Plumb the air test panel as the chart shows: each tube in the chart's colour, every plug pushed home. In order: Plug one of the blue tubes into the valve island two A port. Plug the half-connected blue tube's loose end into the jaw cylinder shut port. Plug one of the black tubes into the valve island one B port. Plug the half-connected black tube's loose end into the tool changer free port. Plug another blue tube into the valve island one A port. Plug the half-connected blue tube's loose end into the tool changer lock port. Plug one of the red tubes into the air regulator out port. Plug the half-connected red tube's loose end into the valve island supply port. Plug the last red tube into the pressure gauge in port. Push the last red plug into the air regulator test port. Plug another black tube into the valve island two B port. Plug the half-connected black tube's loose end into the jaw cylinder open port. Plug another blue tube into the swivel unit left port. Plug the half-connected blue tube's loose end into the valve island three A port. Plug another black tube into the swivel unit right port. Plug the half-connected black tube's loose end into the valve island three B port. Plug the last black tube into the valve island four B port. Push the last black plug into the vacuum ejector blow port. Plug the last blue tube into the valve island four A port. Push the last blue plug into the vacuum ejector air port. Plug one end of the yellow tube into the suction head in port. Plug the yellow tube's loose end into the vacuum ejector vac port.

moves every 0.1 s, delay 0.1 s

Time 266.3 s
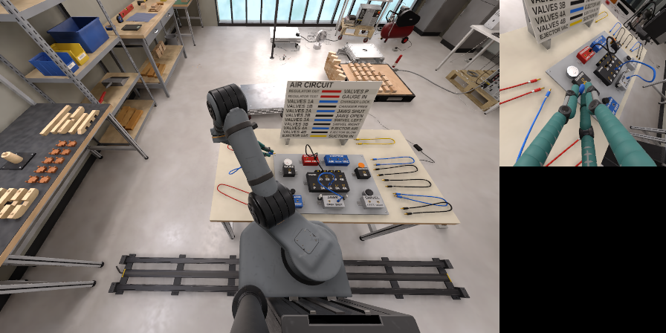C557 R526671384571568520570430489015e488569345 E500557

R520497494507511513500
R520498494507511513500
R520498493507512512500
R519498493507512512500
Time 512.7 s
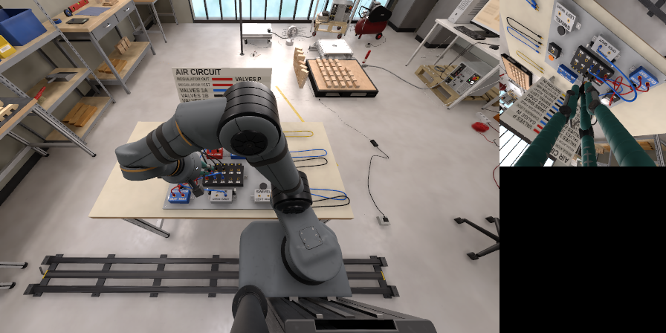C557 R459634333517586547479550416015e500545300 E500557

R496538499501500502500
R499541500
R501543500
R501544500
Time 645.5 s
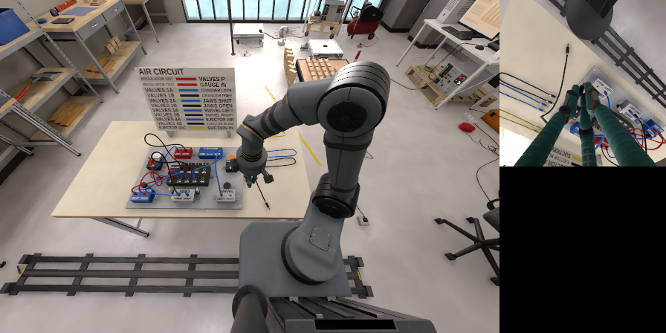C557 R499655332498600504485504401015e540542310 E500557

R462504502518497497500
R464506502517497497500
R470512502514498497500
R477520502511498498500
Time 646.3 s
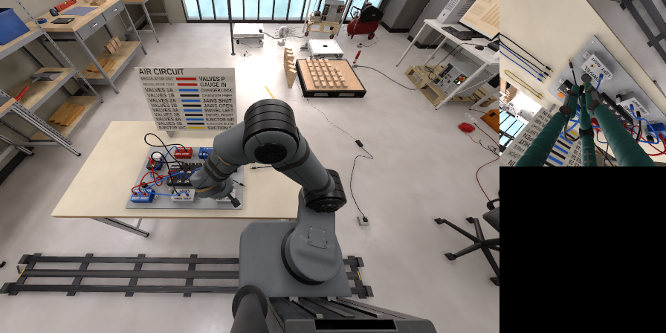C557 R475669333504591540493541409014e508555303 E500557

R501531501
R501525500
R501517500
R501510500
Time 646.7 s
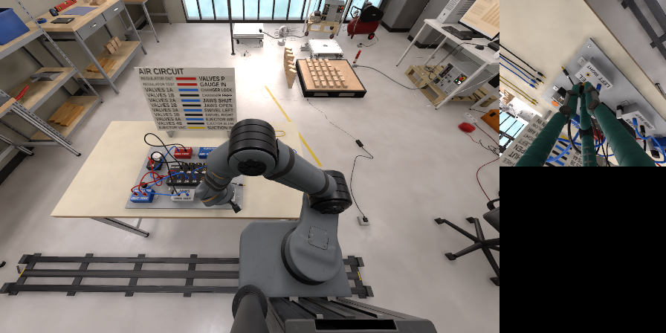C557 R475683333504591541493541409014e502564302 E500557

R501504500
hold
hold
hold
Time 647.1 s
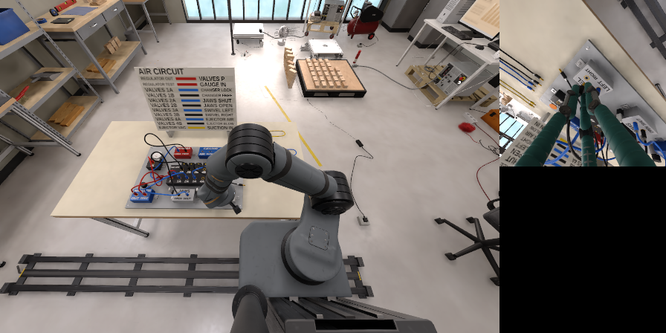C557 R475685333504591540493541409015e501566302 E500557

hold
hold
R500503500
R500506499
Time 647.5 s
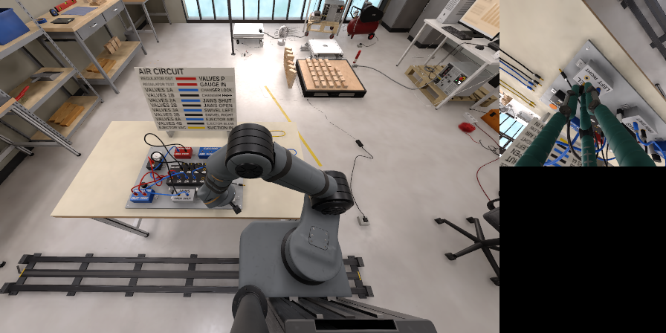C557 R475685333504591540493540409015e501566302 E500557

R500509499501499500500
R500510499
R500509500501500500500
R500508501
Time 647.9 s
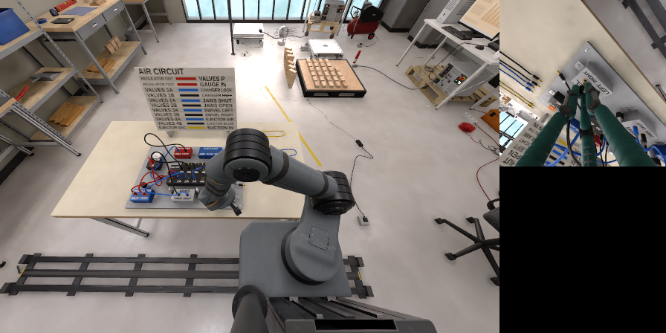C557 R475689333504591541494541409015e499569302 E500557

R499507502
R499506501
R500504500
R500502500
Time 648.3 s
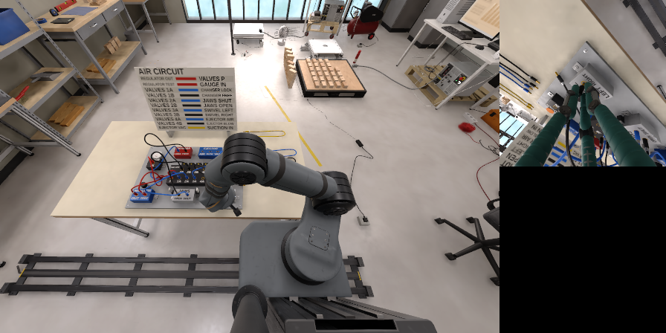C557 R475692333504591542494542409015e498572302 E500557

R500502500
hold
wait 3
R500502500
R500503500
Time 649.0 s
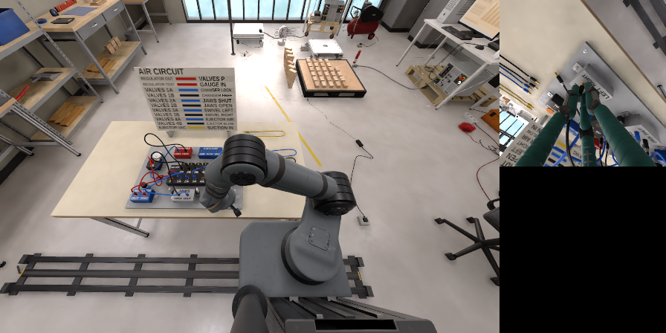C557 R475692333504591542494542410015e498572302 E500557

R500506500
R501508500
R501509500
R502510500
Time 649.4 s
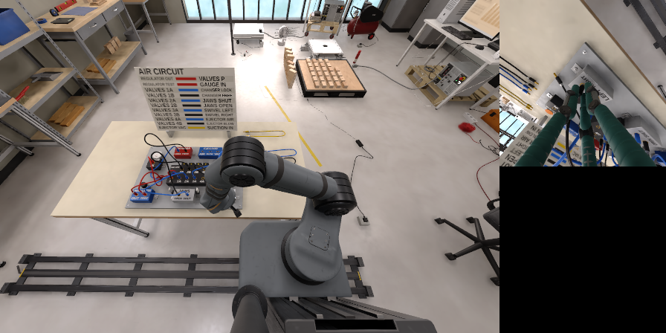C557 R475694333504590542494543410015e497573302 E500557

R502510500
R502509500
hold
hold
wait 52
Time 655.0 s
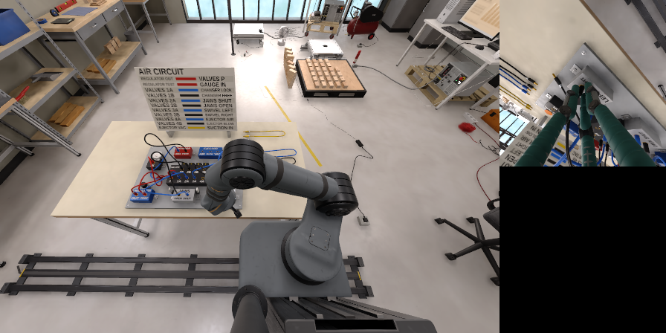C557 R475695333503590543494543410015e497575301 E500557

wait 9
R501504500
R500501500498500499510
hold
hold
hold
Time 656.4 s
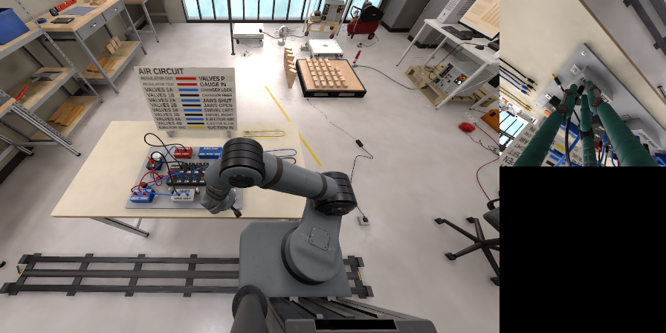C557 R475695333504591542494542409025e497574302 E500557

R500500500
R500498499
R500496498
R500492495
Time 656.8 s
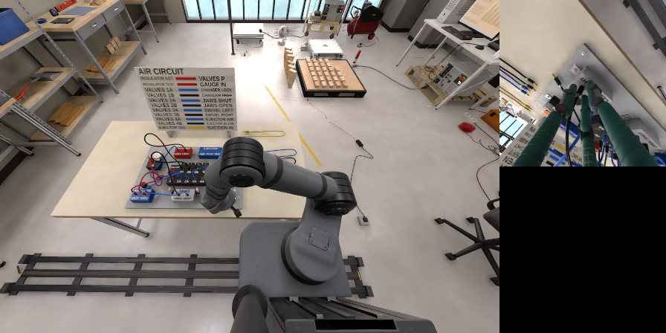C557 R475695332504591542494542409025e497574302 E500557

R500486493
R499478491
R499472491
R499467493
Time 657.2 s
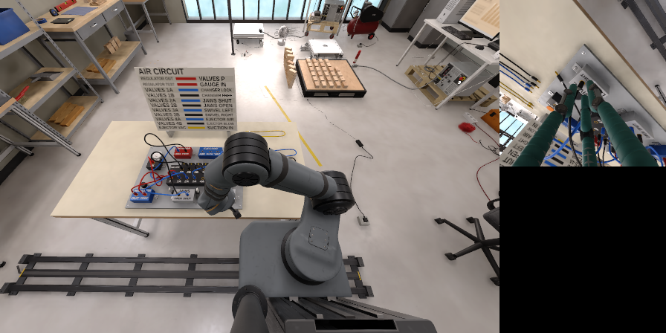C557 R475687329503591542494542409025e499569300 E500557

R500463495500501500500
R500459498
R500458500
R500463500
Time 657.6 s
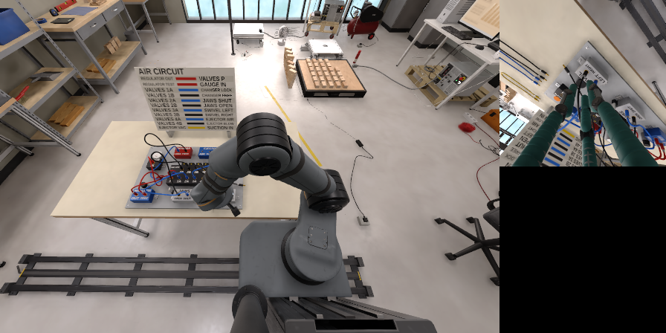C557 R475668327503591541493541409025e509554299 E500557

R500469500
R500478501
R500486501
R500493500
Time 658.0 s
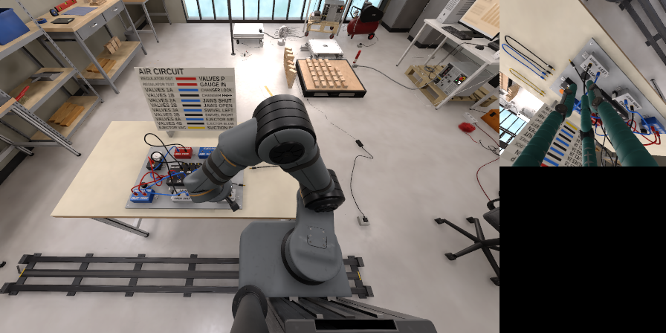C557 R475657327503591541493541409025e514549300 E500557

R500498500
hold
hold
hold
hold
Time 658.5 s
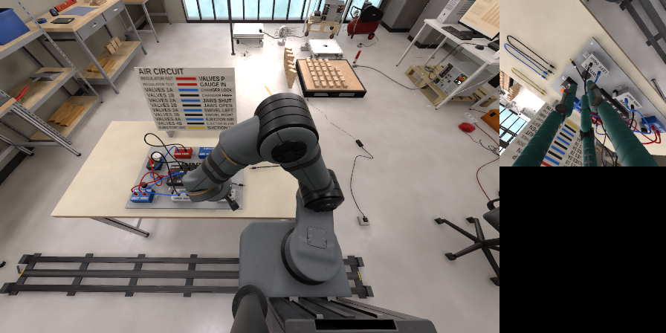C557 R475657327504591542493542409025e514549300 E500557

R500495500
R500489500
R500479500
R500470500
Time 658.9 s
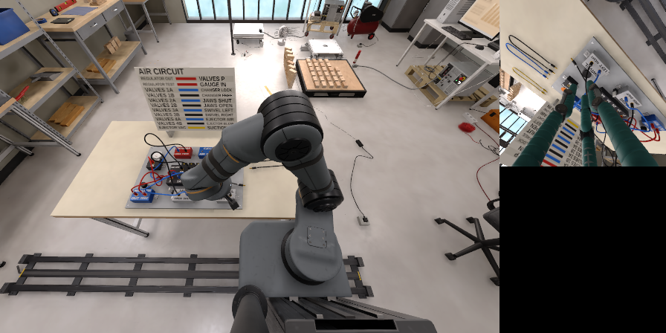C557 R475652327504591542493542409025e517546300 E500557

R499463501
R500460501500501500500
R500465503498502502500
R501473506496504504500
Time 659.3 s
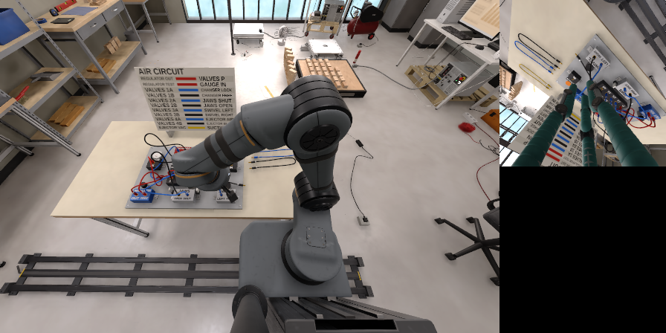C557 R475636328502592540492540409025e526542302 E500557

R502484509494507506500
R502493511492509508500
R502498513491510510500
R502500514490511511500
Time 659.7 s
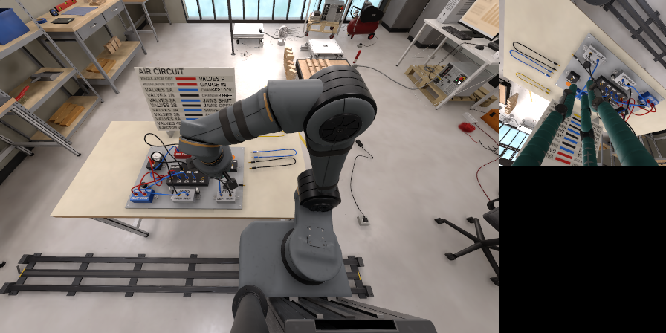C557 R476631332496596529476527407025e534540305 E500557

R503501513489511512500
R503501513489510512500
R503501514489510512500
R503502514489511511500
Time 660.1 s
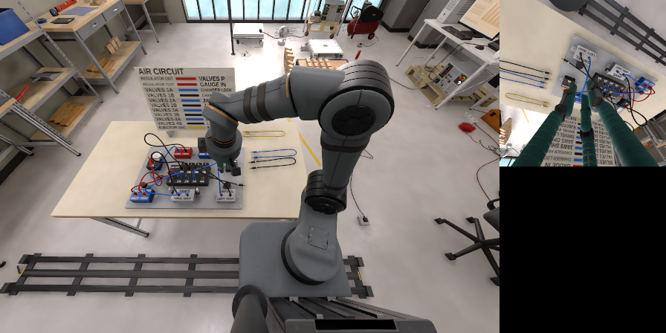C557 R476632337484597516460508409025e540540306 E500557

R503502513490511511500
R503501513490511512500
R504501513490511512500
R504502514489510512500
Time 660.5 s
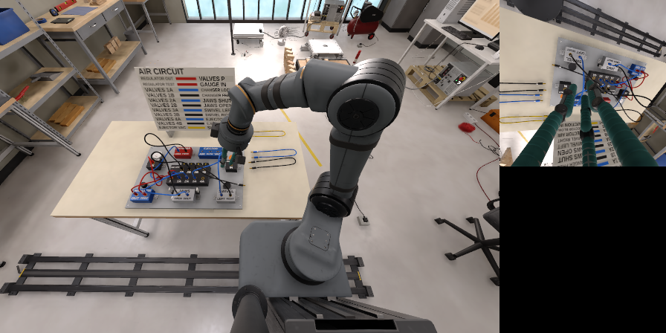C557 R478632344467594503445484418025e547541310 E500557

R503503514489510511500
R502502514490511511500
R503502513490511512500
R504502512489511512500
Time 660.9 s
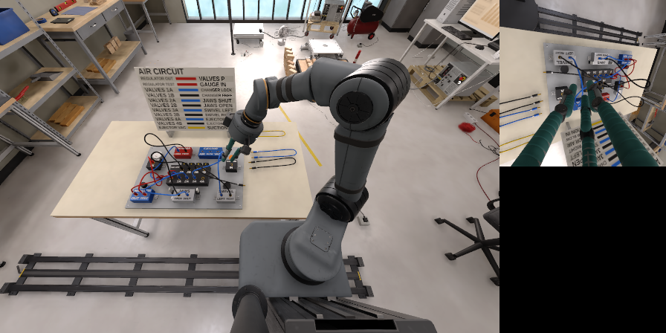C557 R479633349454589495438464430025e549542313 E500557

R504502513489511512500
R504502514490511512500
R503502513490510511500
R504502513489510511500
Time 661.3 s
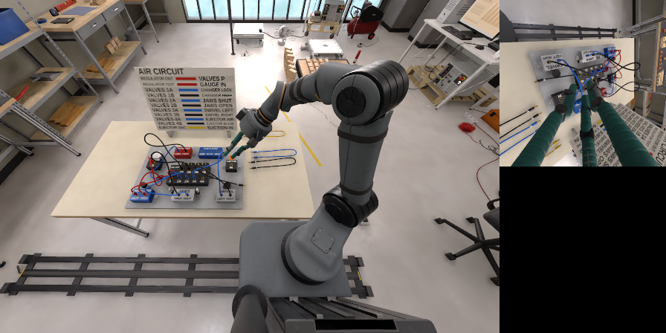C557 R481634355438578491436443449025e553545319 E500557

R504503513489511512500
R504503513490511512500
R504503513490511511500
R504503512489511511500
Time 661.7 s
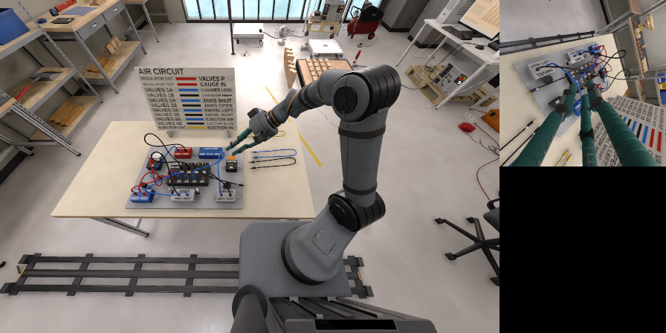C557 R482635361424564490441426469025e556550326 E500557

R503504512489510511500
R503506512490510511500
R503513510492509509500
R503522507494507507500
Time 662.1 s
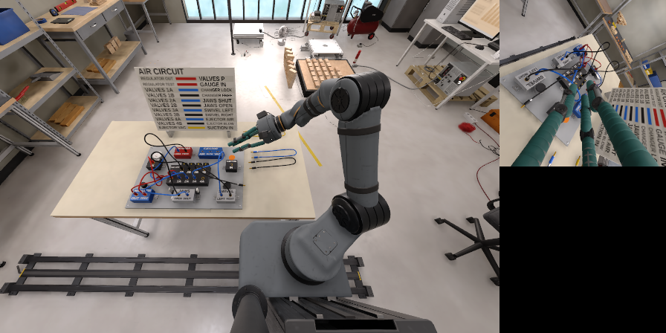C557 R484638366414550493451414490025e560556333 E500557

R501532504496504505500e500527519
R500541502498502502500e497532519
R501547501e496536519
R501550500e495538519
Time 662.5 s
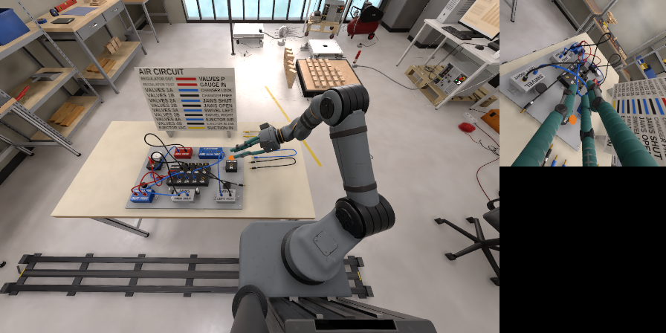C557 R484653368411544495456410498025e560568341 E500557

R500549500
R500549500
R500545500
R501542499
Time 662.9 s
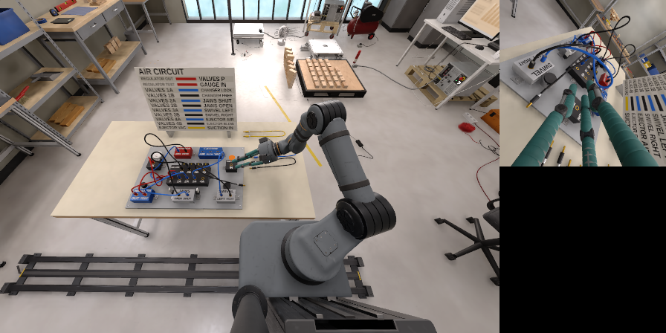C557 R484675368410544495456410498025e557585350 E500557

R501535500
R500527500
R500518500
R500511500
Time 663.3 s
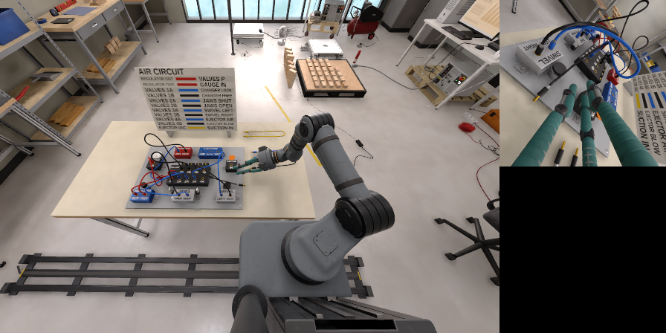C557 R484689368411544495456410498025e556600354 E500557

hold
R500501500
hold
hold
R500501497500500500508
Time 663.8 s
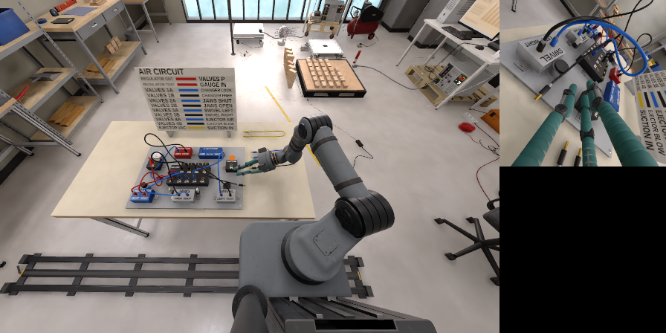C557 R484691368411545495455411498025e556601355 E500557

R500503494500501499500
R500505489500501498500
R500507484500500497500
R500508481500501497500
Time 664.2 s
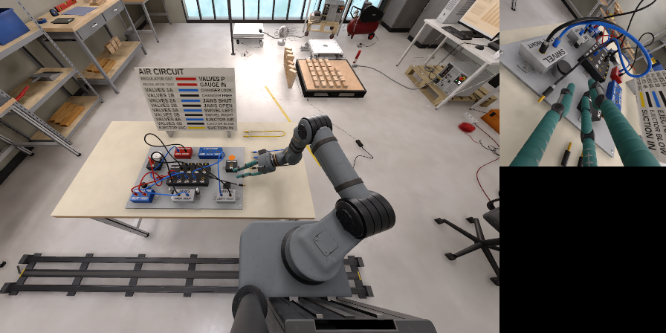C557 R484692365411546496454411498033e555601353 E500557

R500509481500501497500
R499510482500500497500
R498511485500500497500
R498513491
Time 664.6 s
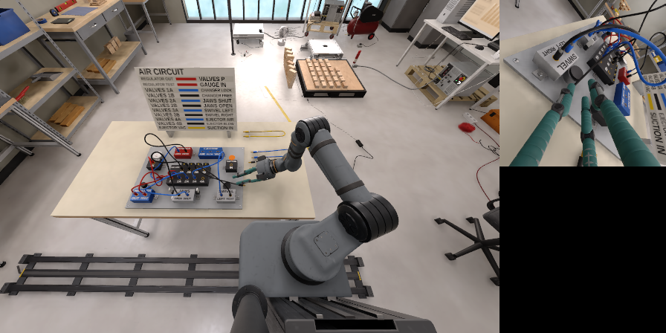C557 R484696356414551497449414498033e551601350 E500557

R498513496
R497512499
R497510500
R498507499
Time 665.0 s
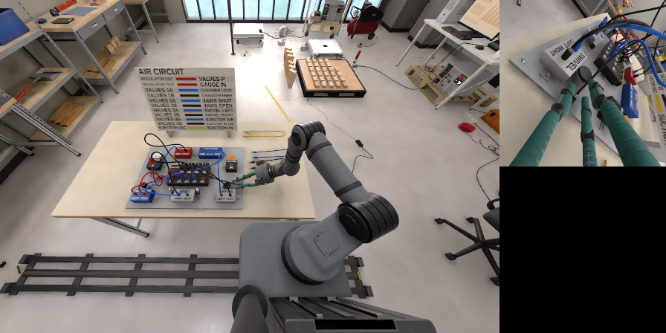C557 R483701355414551497449414498033e550605350 E500557

R500504500
hold
hold
R500500500500500500467
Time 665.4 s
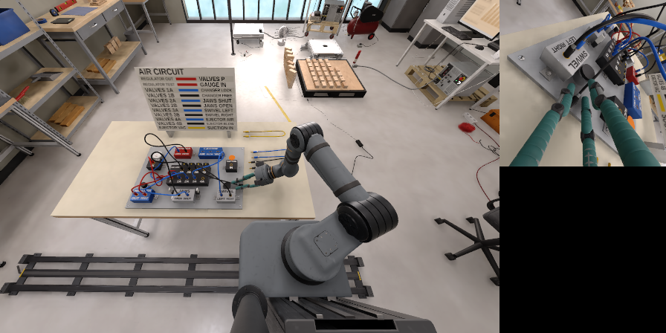C557 R483703355414551497449414498033e549607350 E500557

hold
hold
hold
hold
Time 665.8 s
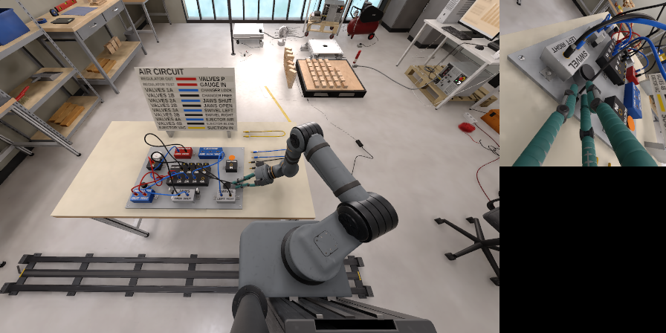C557 R483703355414551497449414498016e549607350 E500557

hold
hold
hold
hold
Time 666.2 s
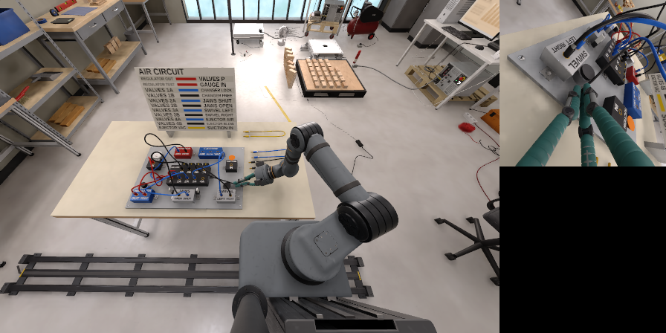C557 R483703355414551497449414498007e549607350 E500557

R500498500
R500496500
R501494500
R502493499
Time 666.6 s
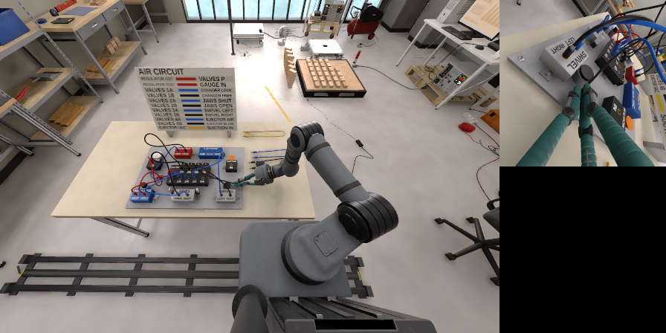C557 R483702355414551497449414498007e549606350 E500557

R502494500
R501495500
hold
hold
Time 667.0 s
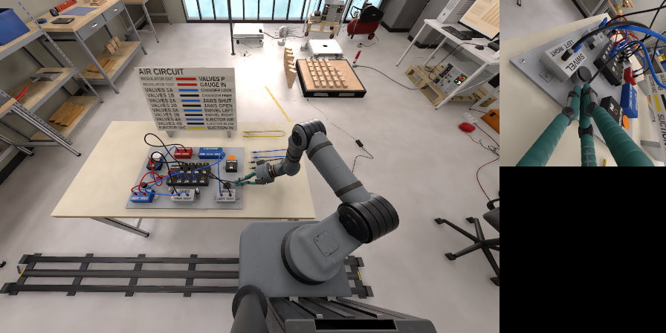C557 R483700354414551497449414498007e550604350 E500557

hold
hold
R501498500
R503496501500498500500
R510494501500494500500
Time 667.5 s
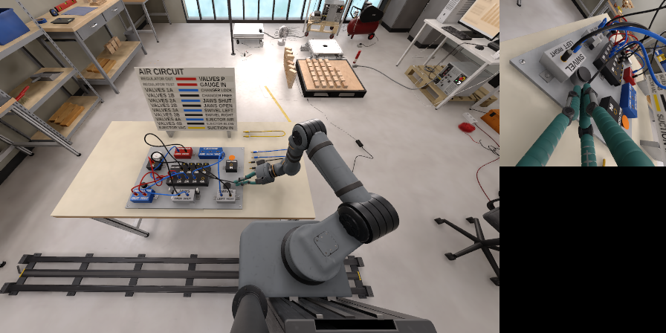C557 R484699354414551497449414498007e550603350 E500557

R517494501500491500500
R526496502500487500500
R533498502499483500500
R536500502499482500500
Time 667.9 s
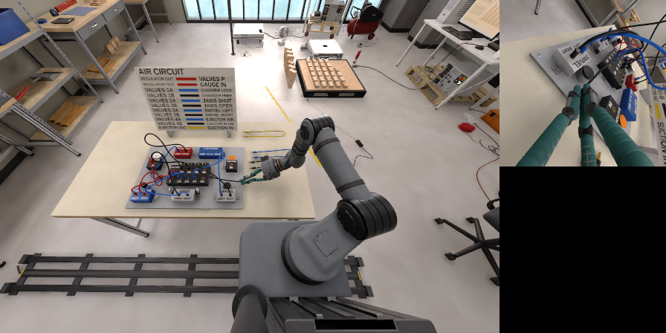C557 R494697355416551481450414488007e560602356 E500557

R537501502500482500500
R533504501500484500500
R528508501500486500500
R520513500500490500500
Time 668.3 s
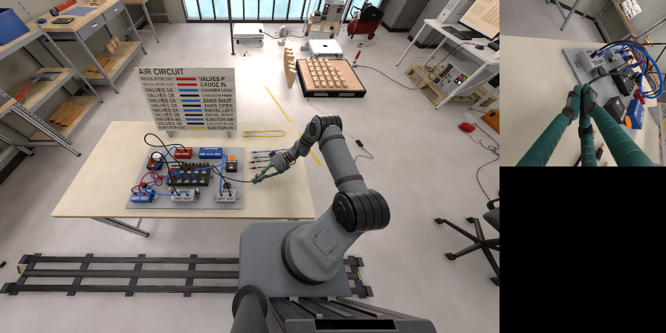C557 R509698356423551461455414477007e568607361 E500557

R512515500500494499500
R505514500500497499500
R501511500
R499507500
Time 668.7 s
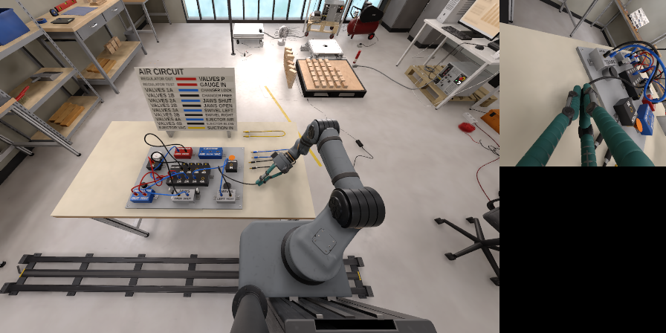C557 R512704356426551457456414475007e569612362 E500557

R500504500
hold
R500501500500500500517
hold
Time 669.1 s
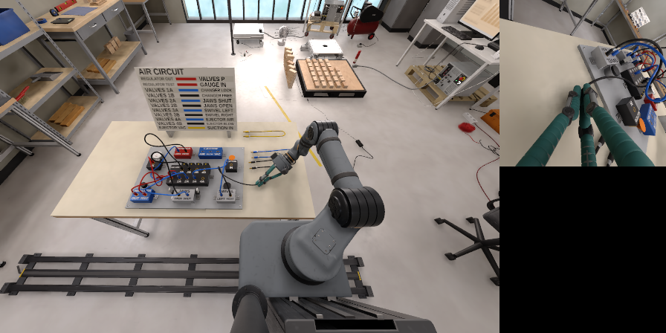C557 R512705356426551457455414475010e569614363 E500557

hold
hold
hold
hold
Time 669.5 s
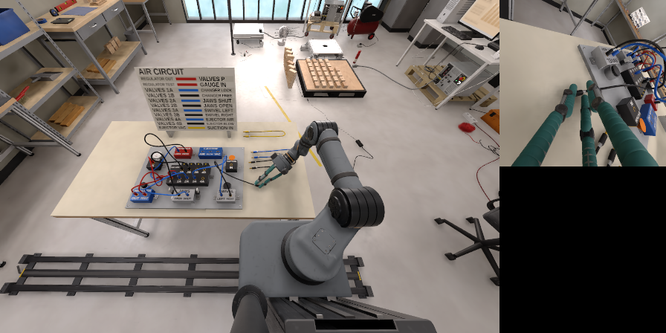C557 R512705356426551457455414475024e569614363 E500557

R500499501
R500498501
R501496500
R501494500
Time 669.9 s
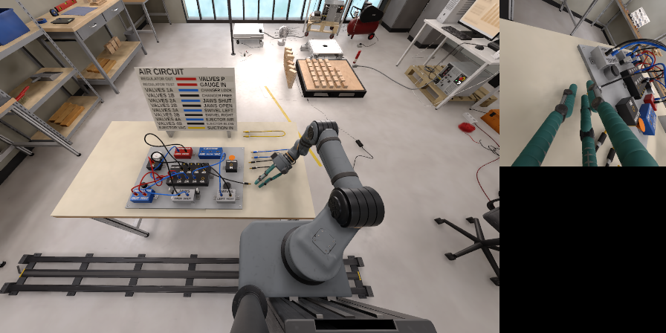C557 R512705356426551457455414474024e569614362 E500557

R502491501
R502490501
R502490501
R501493500
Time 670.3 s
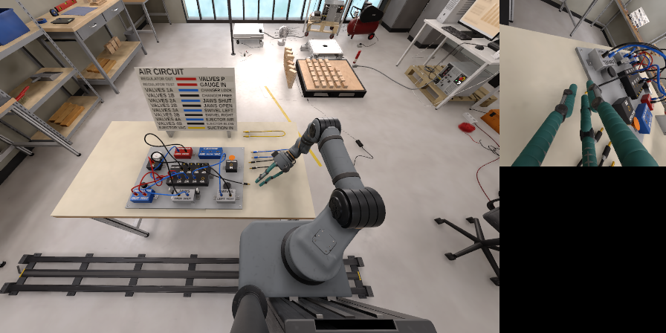C557 R513701357426552457455414474024e570611362 E500557

R501495500
hold
hold
hold
R500495500
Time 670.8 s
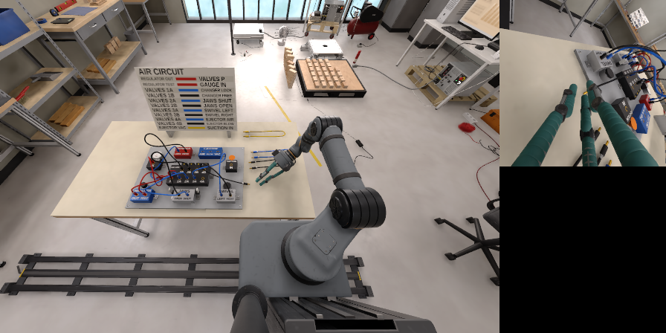C557 R513699357426551457455414475024e570609362 E500557

R500488500
R500478500
R500470500
R500462500
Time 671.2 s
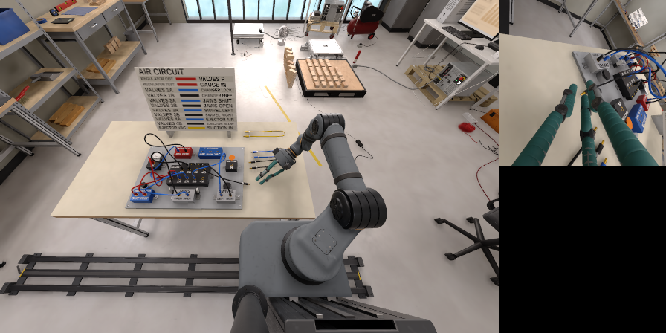C557 R513694357426552457455414474024e570604361 E500557

R500457500
R500454500
R500455500
R499457500500498501500
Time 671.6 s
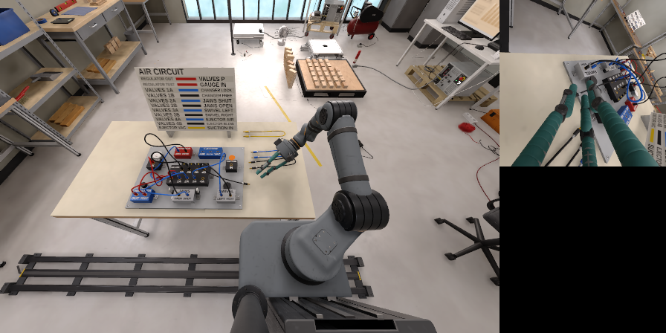C557 R514676357426552458455415474024e571588357 E500557

R499461500500497501500e500479487
R500469499500493501500e497488493
R501478499501490501500e494495500
R500490500502486501500e488502510
